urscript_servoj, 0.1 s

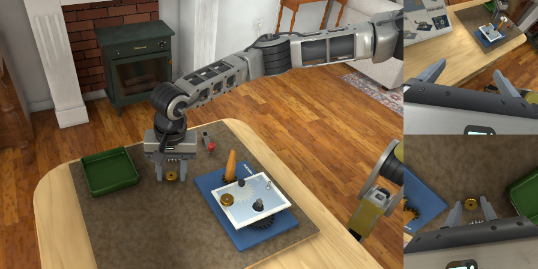R joints 63 51 -58 54 -109 88 -50, 519 -473 28, 0 0 -100, 74 -67 0, 42. L joints 48 42 -26 142 -105 89 17, 354 79 256, 41 -62 -67, -85 -52 -4, 110. Torso joints 462. Base. Camera 854 -58 601, -55 -53 -64, -72 69 4
servoj([1.0945, 0.8961, -1.0150, 0.9392, -1.9069, 1.5330, -0.8648]) # right
rq_move(157) # right
servoj([0.8379, 0.7321, -0.4530, 2.4839, -1.8361, 1.5480, 0.3010]) # left
rq_move(0) # left
set_torso([0.462])
set_base([0.000, 0.000, 0.0000])

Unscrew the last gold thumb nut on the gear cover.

servoj([1.0861, 0.8924, -0.9917, 0.9404, -1.9224, 1.5432, -0.4653]) # right
